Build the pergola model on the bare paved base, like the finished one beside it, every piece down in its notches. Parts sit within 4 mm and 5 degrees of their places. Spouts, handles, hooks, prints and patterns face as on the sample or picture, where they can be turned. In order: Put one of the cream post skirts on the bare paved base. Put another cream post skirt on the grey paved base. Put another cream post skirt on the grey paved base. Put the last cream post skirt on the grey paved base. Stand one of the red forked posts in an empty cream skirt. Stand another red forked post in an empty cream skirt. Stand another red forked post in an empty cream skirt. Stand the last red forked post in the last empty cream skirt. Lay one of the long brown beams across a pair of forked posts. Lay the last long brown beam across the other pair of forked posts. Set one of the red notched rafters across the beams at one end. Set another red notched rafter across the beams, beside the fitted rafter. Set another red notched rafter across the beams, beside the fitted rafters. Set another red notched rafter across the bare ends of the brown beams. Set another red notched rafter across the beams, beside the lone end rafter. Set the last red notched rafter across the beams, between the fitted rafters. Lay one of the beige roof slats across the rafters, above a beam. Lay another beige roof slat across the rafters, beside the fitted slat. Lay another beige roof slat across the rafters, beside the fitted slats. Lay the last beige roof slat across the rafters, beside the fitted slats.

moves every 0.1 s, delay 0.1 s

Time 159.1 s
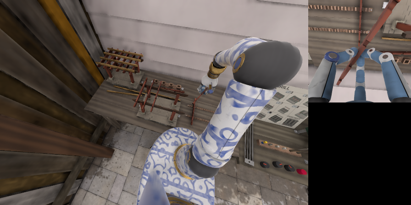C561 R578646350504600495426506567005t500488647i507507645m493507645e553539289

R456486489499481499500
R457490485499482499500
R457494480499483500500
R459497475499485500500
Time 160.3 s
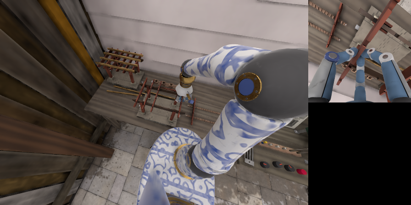C561 R541644333508600496404509528005t500488647i507507645m493507645e542531272

hold
hold
R500500501
hold
hold
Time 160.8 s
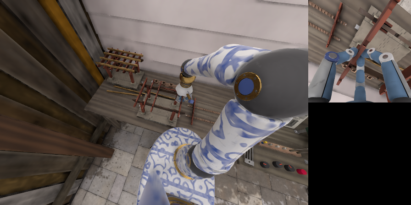C561 R541644333508600496404509528005t500488647i507507645m493507645e542531272

hold
R501502499500500498500
R502506498500500496500
R501509498500500496500
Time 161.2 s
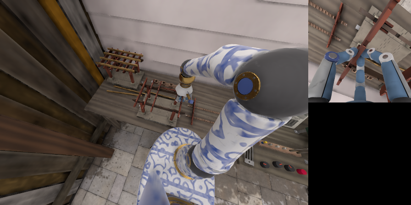C561 R541645333509600496405510528005t500488647i507507645m493507645e542531272

R500511499
R500510500
R500508500
hold
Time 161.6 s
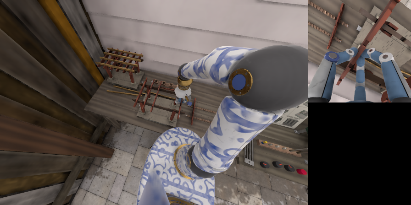C561 R542649333513599496405513528005t500488647i507507645m493507645e542532275

R500501500
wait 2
Rt500506497i497495498m503495498
Rt500501498i502498500m498498500
Rt500496499i507502501m493502501
Rt500494500i509503502m491503502
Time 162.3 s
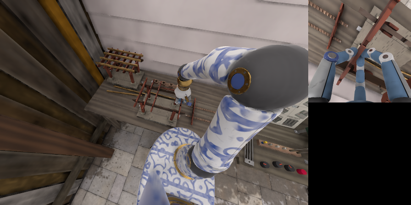C561 R542650333513599496405513528006t500487647i507506645m493506645e541532276

Rt500495500i509503502m490503502
Rm495502501
Rt500499500i502501500
hold
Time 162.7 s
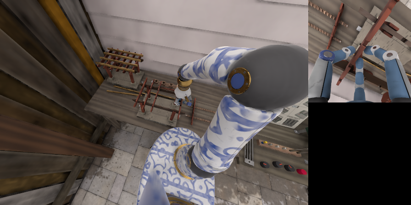C561 R542650332512599496405513528023t500481647i517509647m483509647e541532276

R500494500
R501485500
R508481502
R520484506
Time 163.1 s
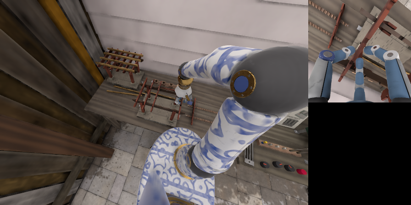C561 R542646333512599496405513528023t500481647i517510646m483510647e542532274

R533490510500500501500
R544496511500500502500
R550500509501500502500
R550505507501500502500
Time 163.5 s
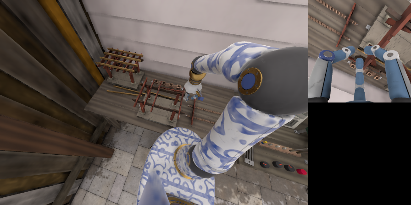C561 R557643337510599496405510528023t500481647i517510646m483510647e545532273

R544516506501500502500e511507518
R536532505501500502500
R526545503501500502500
R518552501501500503500
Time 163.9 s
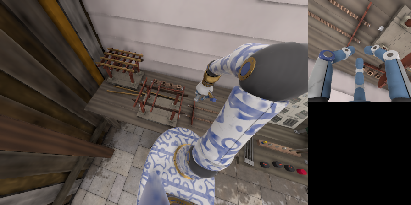C561 R572649339506600497404507528023t500481647i517510646m483510647e550535281

R511555501501500503500
R507556501501501502500
R504554500501501502500
R501550500502500502500
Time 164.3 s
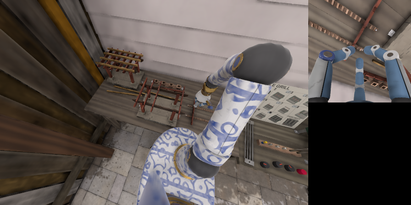C561 R578675340502600498404502529023t500481647i517510646m483510647e558544296

R500541500
R500530499
R499518499
R499507500500500500500
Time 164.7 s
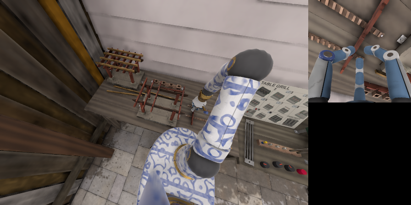C561 R579691339500600499404500529023t500481647i517510646m483510647e565554306

hold
R500499500
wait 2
R500508500t500497500i502501500m498501500
R500517501501500501500t500496500i503502500m497502500
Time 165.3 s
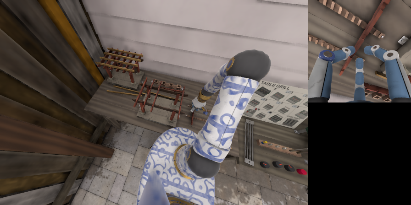C561 R578691340500600499404500529023t500481647i517510646m483510647e565556307

R501520501t500497500
R501517500500500500500
R500510500
hold
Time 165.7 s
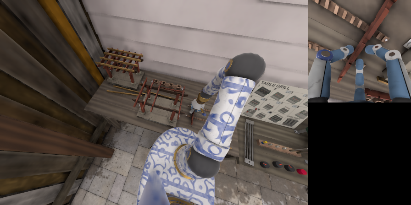C561 R578698340499600499404499529029t500477647i519511646m481511647e567561311

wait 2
R500500500
Rt500503500i498499500m503498500
Rt500505500i496498500m505497500
Rt500505500
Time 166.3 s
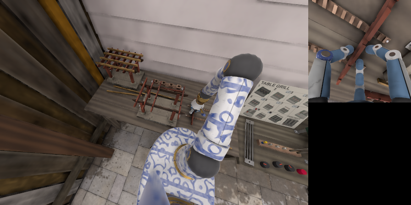C561 R578700340500600499404500529029t500478647i519511646m481511647e567562312

Rt500505500i496497500m505497500
Rt500505500i496497500m505497500
Rt500505500i496497500m505497500
Rt500505500i496498500m505497500
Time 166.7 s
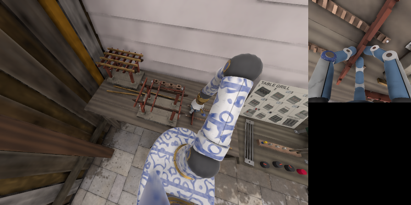C561 R578700340500600499404500529016t500484647i515508647m486508647e567562312

Rt500500499i495498500m505497500
Rt500500499i499500500m506496499
Rm506496499
Rt500504499i497498499m503497498
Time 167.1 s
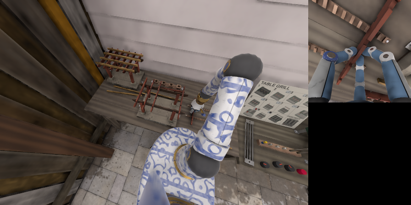C561 R579700340500600499404500529011t500485647i511507647m490507648e567562312

Rt500508497i493495496m506496496
R500499500t500510496i491494495m507494494
R500492500t500508496i493495496
R500484500i495495497
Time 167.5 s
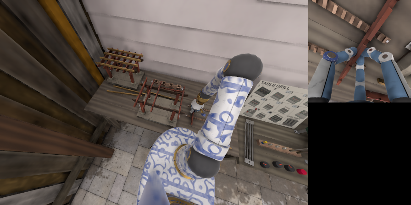C561 R578700340500600499404500529006t500486647i509506646m493506647e567562312

R500475500m505493496
R500468500
R499460500e486473478
R498453500500500499500t500508497i494496497m507494496
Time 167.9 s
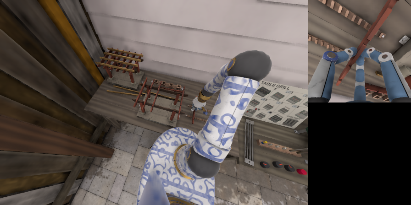C561 R578690340500600499404500529005t500486647i508505645m494505646e565555306

R497448501
R495447500499500498500
R493447500
R489448501498500498500
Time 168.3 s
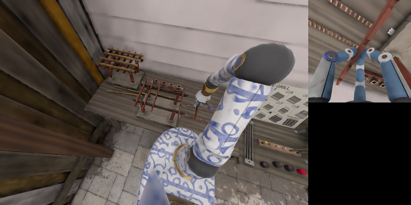C561 R577669340502600500404502529005t500486647i507506645m494505646e558542294

R485449501
R480451501499500499500
R471457501499500499500
R462465502499499498500
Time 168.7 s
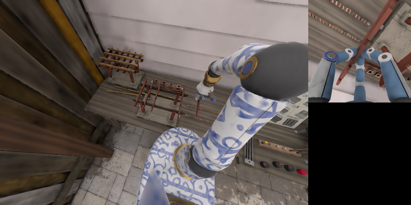C561 R571648340504600499404504529005t500486647i507506645m494505646e551534280

R455478503
R450489502499500499500
R448497501499500499500
R448500501499500499500
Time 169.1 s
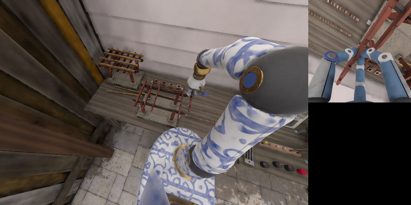C561 R554638341507600498404507528005t500486647i507506645m494505646e545532273

R454502498
R461504495499500500500
R470508492
R478511491
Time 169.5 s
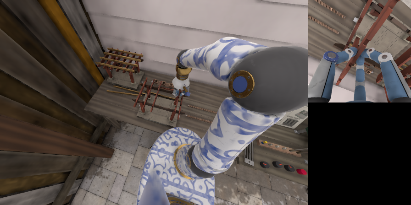C561 R534638340509600497404509528005t500486647i507506645m494505646e541532274

R487514494
R495514497
R499509500
Ri495495497m507493495
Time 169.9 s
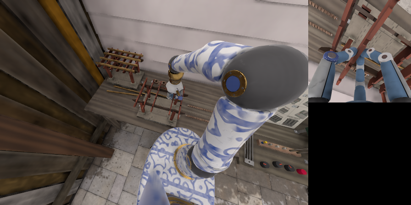C561 R528644337509600496405509528005t500486647i507506645m494505646e539533276

hold
hold
R501503500501500502500
R501506499501499503500
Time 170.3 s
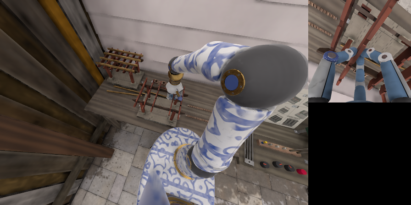C561 R528644337508600496404509528005t500486647i507505646m494505646e539533276

R501509499
R501510500
R501509500
R500507500
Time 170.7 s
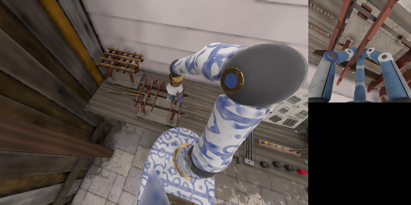C561 R528648337506600497404506527005t500486647i507505646m494505646e539533278

hold
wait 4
Rt500504498i497498498m504497498
Rt500501500i499500500m501500500
Rt500499500i501500500m499500500
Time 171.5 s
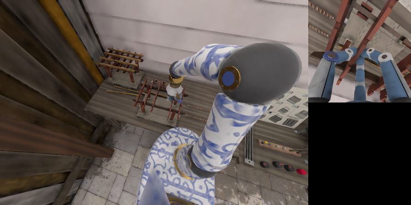C561 R528650337506600497404506527006t500485648i508506646m494506647e539534279

Rt500498500i502501500m498501500
Rt500498500i502501500
Rt500497500i503501500m497501500
Rt500495499i506503500m492504499
Rt500497499i506502500m492503500
Rt500499499
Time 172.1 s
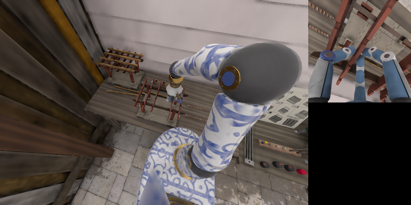C561 R528650337506600497404506527016t500480647i512508646m489508646e539534279

Rt500501500i503501501
R501495500
R501486500
R502477507500502500500i501500500
